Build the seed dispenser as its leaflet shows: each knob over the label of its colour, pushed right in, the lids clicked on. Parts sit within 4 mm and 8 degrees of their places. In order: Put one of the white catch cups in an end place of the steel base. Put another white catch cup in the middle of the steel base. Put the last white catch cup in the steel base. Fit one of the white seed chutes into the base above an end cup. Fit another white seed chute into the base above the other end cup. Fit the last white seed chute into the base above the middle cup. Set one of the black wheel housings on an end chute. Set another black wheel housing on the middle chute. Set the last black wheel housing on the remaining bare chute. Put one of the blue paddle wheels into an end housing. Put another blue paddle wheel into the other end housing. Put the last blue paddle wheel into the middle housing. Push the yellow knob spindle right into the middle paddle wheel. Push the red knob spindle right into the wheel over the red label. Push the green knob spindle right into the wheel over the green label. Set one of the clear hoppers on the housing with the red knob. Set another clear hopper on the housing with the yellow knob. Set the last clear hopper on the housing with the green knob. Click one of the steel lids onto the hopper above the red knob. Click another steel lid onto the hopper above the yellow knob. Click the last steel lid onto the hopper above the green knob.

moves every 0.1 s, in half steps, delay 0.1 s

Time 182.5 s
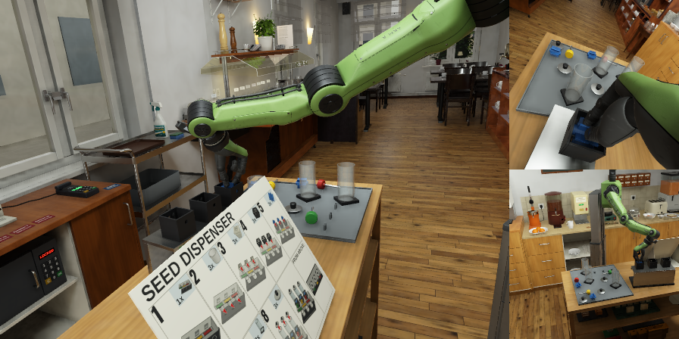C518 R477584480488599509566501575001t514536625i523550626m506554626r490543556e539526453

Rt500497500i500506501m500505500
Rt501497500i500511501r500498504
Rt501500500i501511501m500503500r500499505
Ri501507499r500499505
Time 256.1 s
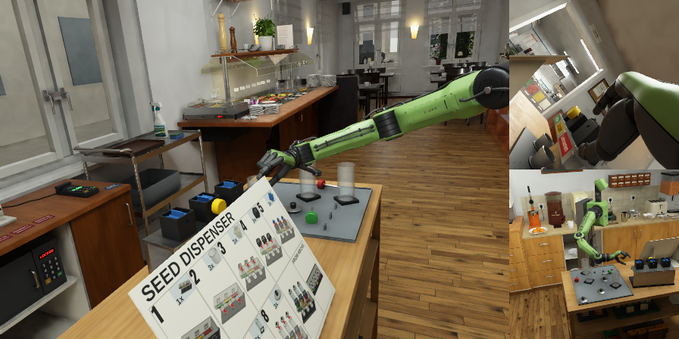C518 R503590494437557447485425436032t514514624i515579626m506543574r490540566e602558530

R560496609534480465500
R561494607533482462500
R561494603534484460500
R562492601536488459500
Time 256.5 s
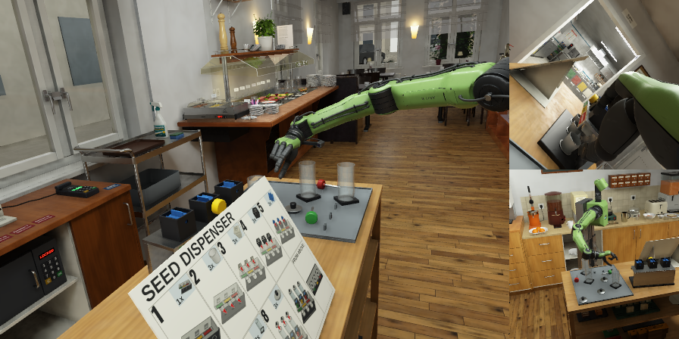C518 R515590514459579455478443420032t514514624i515579626m506543575r490540566e600543533

R560492596536490459500
R558490588534492459500
R556492580534494460500
R553492572532496464500
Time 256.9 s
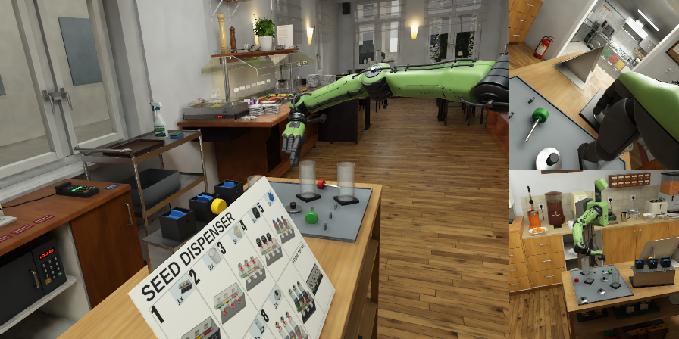C518 R530589536490597477472476407032t514514624i515579626m506543575r490540566e593530530

R543494559527498470500
R533496544521500479500
R519498526512500488500
R508500510
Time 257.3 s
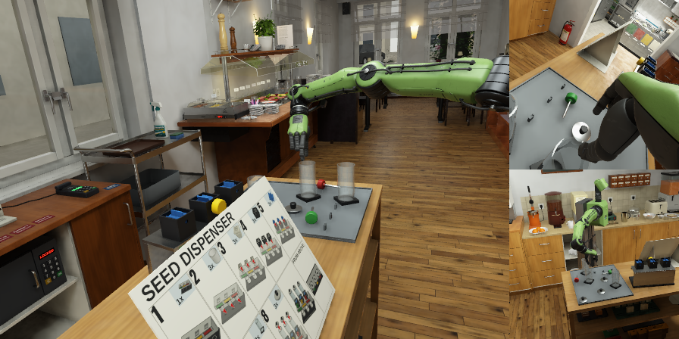C518 R537588546506599492470494405032t514514624i515579626m506543575r490540566e589529527

hold
hold
B501500499
B505500490
B513500473
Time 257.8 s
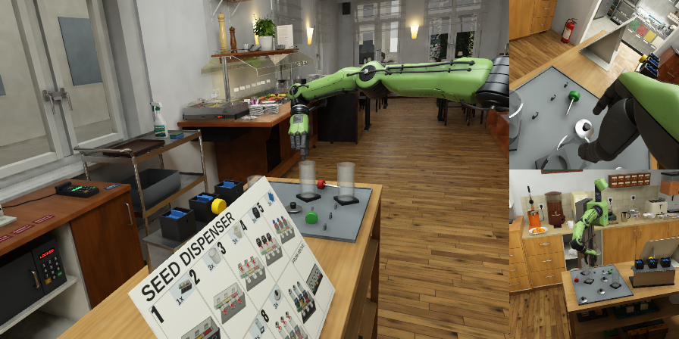C518 R537588546507599492470494405032t514514624i515579626m506543575r490540566e589529527

R500500500 B522499454
R499502502 B529498441
R501502503 B532498437
B531498440
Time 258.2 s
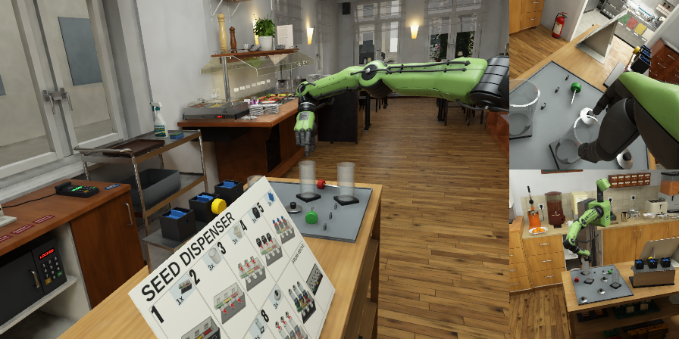C518 R545588558506599492459495409032t514514624i515579626m506543575r490540566e594529533

B527499449
R501498498 B519499463
B509500482
R499498497
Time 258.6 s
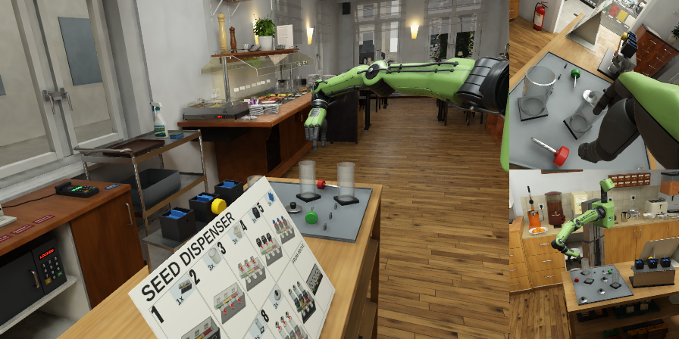C518 R555588572504599491446494416032t514514624i515579626m506543575r490540566e600529540

hold
hold
R498500499
hold
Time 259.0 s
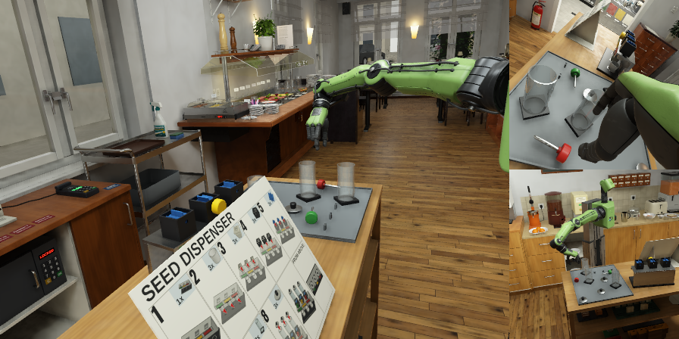C518 R556588573504599491445494417032t514514624i515579626m506543575r490540566e600529541

hold
hold
hold
R500508500e500508500
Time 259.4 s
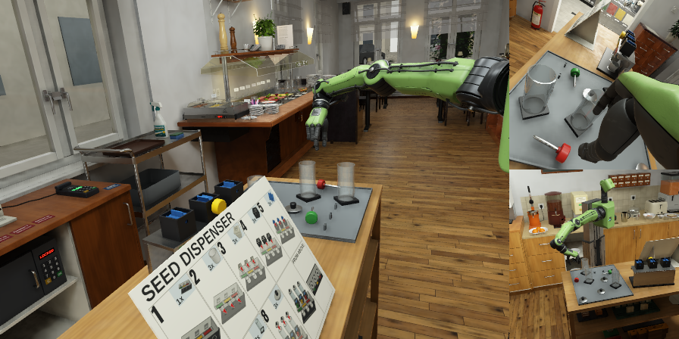C518 R555588573504599491445494417032t514514624i515579626m506543575r490540566e600529541

R500522500e500524500
R500540500e500538500
R500548500e502544501
R500552500e502546501
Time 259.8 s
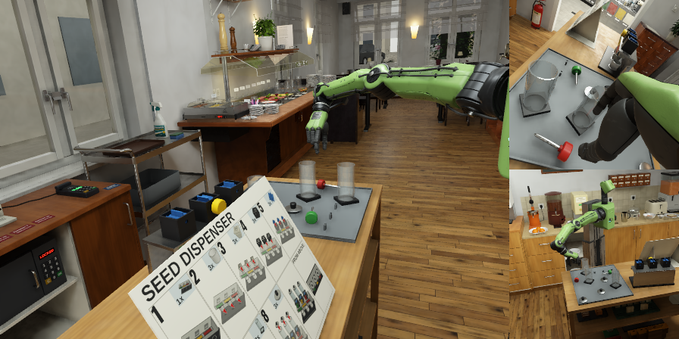C518 R555593573504599491445495417032t514514624i515579626m506543575r490540566e600534541

R500546500e500546500
R500532500e498540499
hold
R498502499
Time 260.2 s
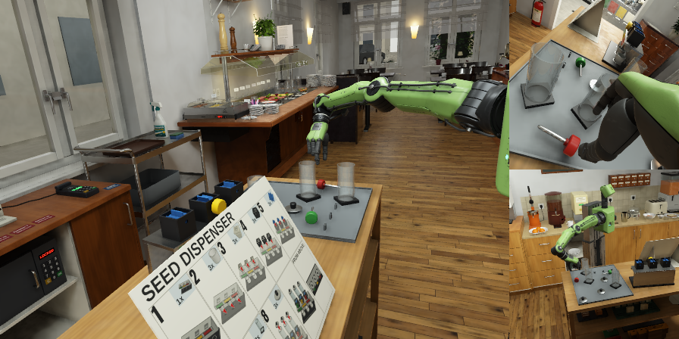C518 R555602573504599491445494417032t514514624i515579626m506543575r490540566e600544541

hold
hold
hold
R500522500502500501500t501499500i501501500
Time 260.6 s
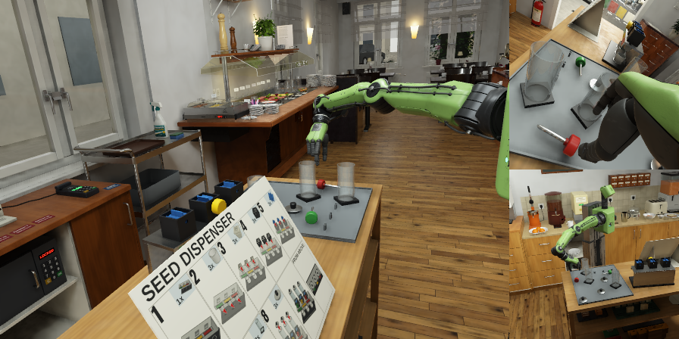C518 R555602573504599491445494417032t514514624i515579626m506543575r490540566e600544541

R498544499504502502500
R498564499507504503500
R497574497509504504500
R500572496509502504500
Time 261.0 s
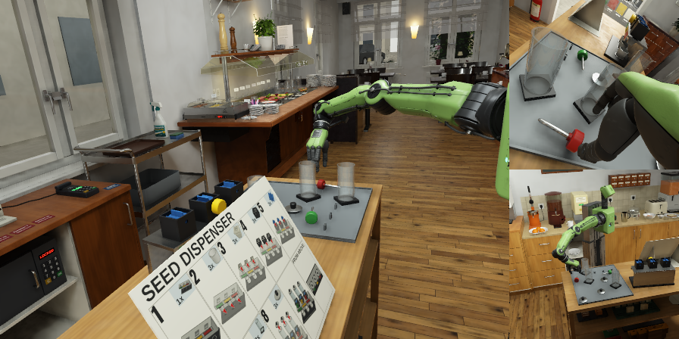C518 R555610573503600493444496417033t515513624i515580626m506543575r490540566e601545541

R500560496507502503500
R501542498507502503500
R500528500505502502500
R500514500
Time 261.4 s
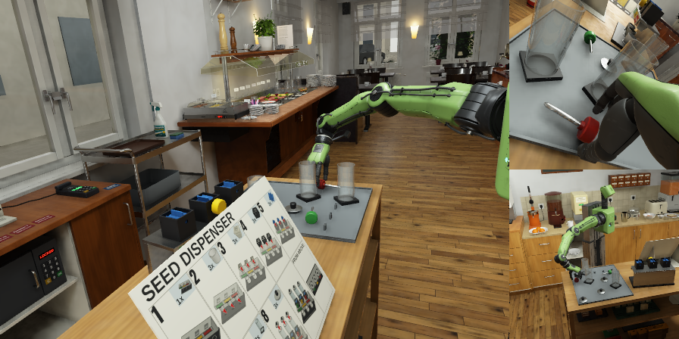C518 R555624572500600500443500418033t515513624i515580626m506543575r490540566e604547542

hold
hold
hold
Rt500505500i500495500
hold
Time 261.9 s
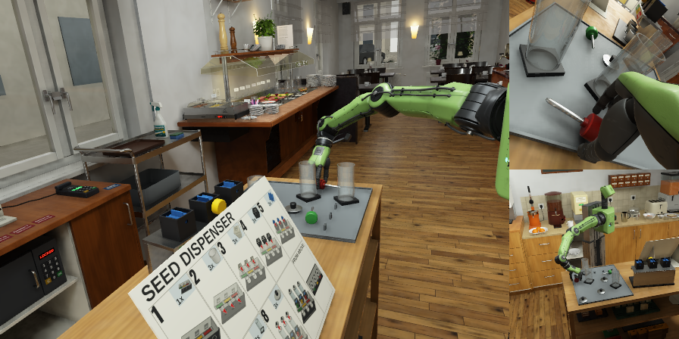C518 R555625572500600500442500418032t515514624i515579626m506543575r490540566e604547542

Rt500505500i500495500
Rt500504500i500494500
Rt500504500i500494500
Rt500504500i500494500
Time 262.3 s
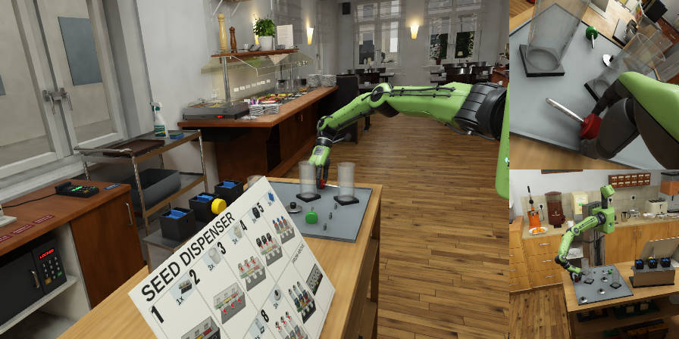C518 R555625572500600500442500418024t515519624i516573626m506543575r490540566e604547542

Rt500504500i500493499
Rt499500500i500497499
Rt500504499i500494498m500500499r500500499
Rt501510498i501491498m500500497r500500497
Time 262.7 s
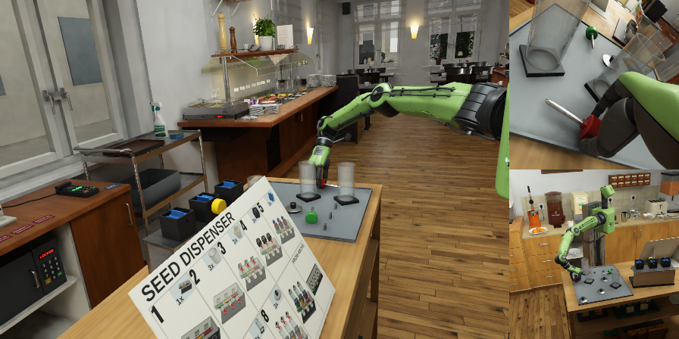C518 R555625572500600500442500418021t515520625i515569625m507543574r490540566e604547542

Rt501513498i501489498
Rt501512498m500500497r500500497
R500494500i501488498m500500497r500500497
R500484500496500498500i502488497m500500497
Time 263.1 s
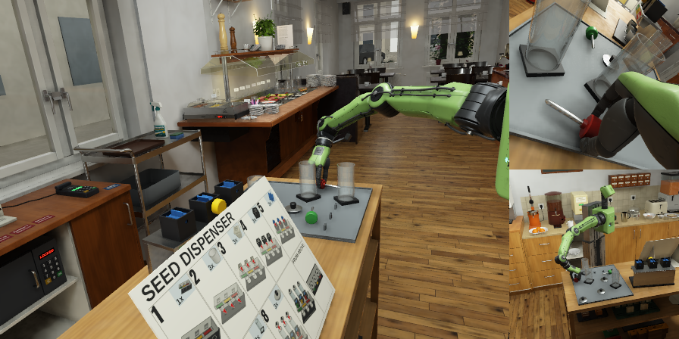C518 R555625572500600500442500418019t515522624i515569626m507543571r490541562e604547542

R500466500495498498500m500500497r500500497
R497448501493496497500
R497434501490496498500i501489497m500500497r500501497
R500426500491496496500
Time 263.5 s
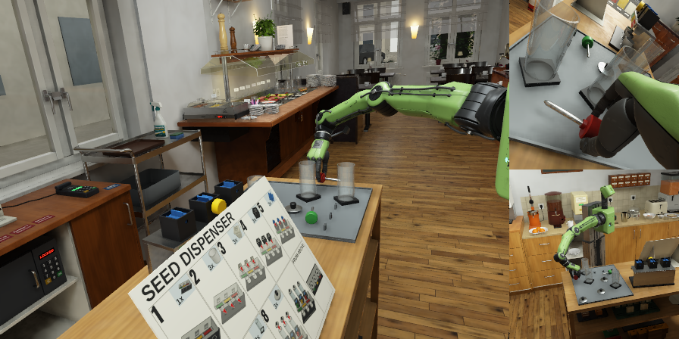C518 R554617572502600496444498417019t515521624i516568625m507543568r490541559e603546542

R502430501493496497500m500500497r500501498
R501442498495496498500
R501462498m500501498r499501499
R501484498498500499500
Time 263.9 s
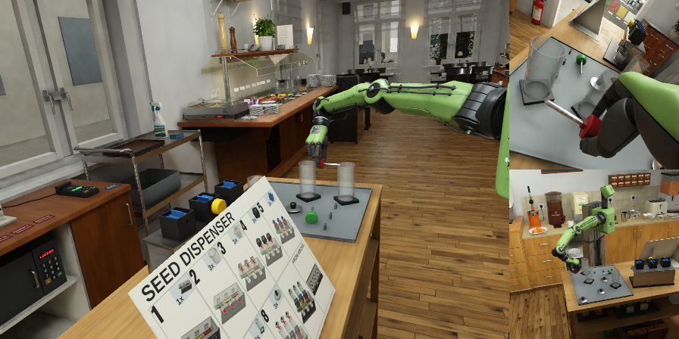C518 R555603572504600491446494416019t515521624i515568625m507544564r490542556e600543541

hold
hold
hold
R500496500
R500490500e498492499
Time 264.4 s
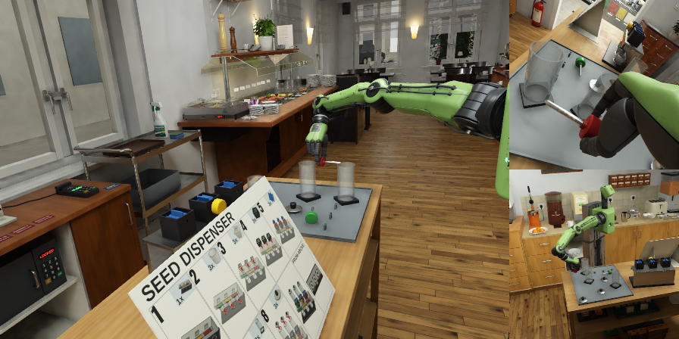C518 R555603572504599490446494416020t515521624i515568625m507544564r489543556e600543541

R500480500e498482499
R501472498e500470500
R501462498e500462500
R501454498e498456499
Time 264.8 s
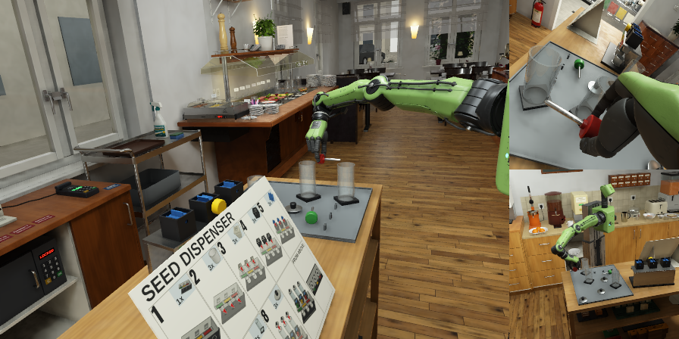C518 R555599573504599491446494416020t515521624i515568625m507544564r489543556e600540541

R501446498e496454498
R501444498e496452498
R501448498e498454499
R501450498e498454499
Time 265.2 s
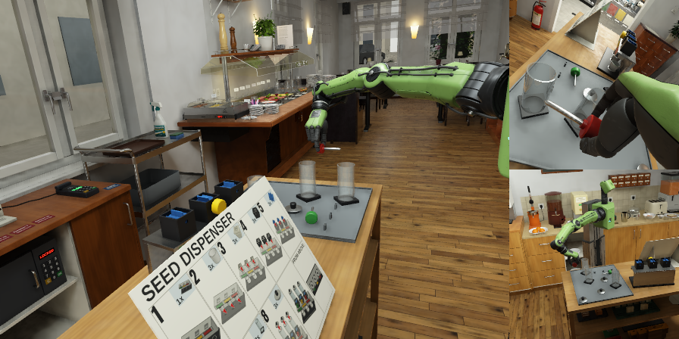C518 R555588573504599490446494416020t515521624i515568625m507544564r489543556e599530540

R501452498e498454499
R501454498e498454499
R501454498e500454500
R501454498e500454500
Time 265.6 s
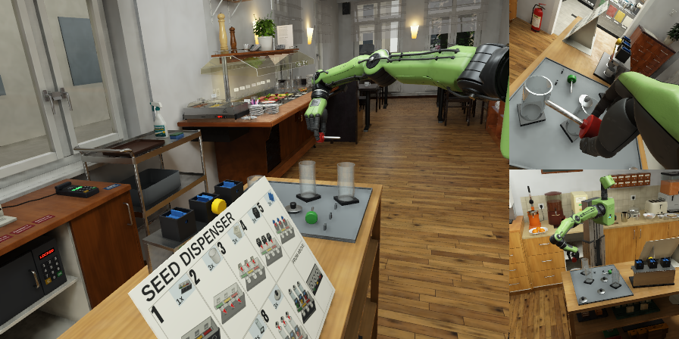C518 R555577573504599490446494416020t515521624i515568625m507544564r489543556e599518540

R501450498e498454499
R501450498e498454499
R501452498e498454499
R501454498e498454499
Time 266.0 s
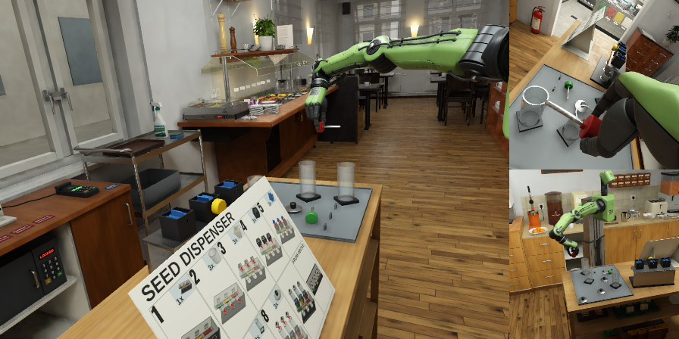C518 R555567573504599490446494416020t515521624i515568625m507544564r489543556e599508540

R501454498e500454500
R501452498e498454499
R501452498e498454499
R501452498e498454499
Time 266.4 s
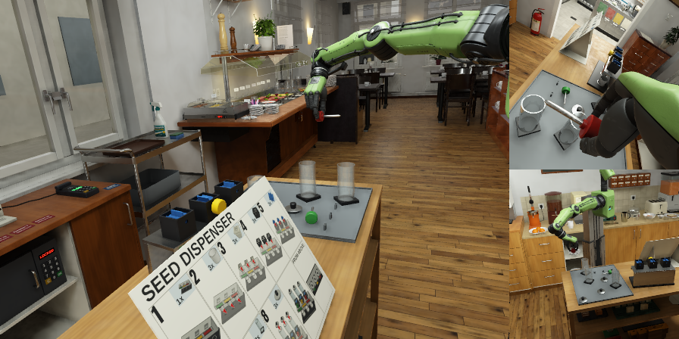C518 R555558573504599490446494416020t515521624i515568625m507544564r489543556e599501540

R501452498e498454499
R501452498e498454499
R501454498e498454499
R501458498t500512497m500501499e500454500
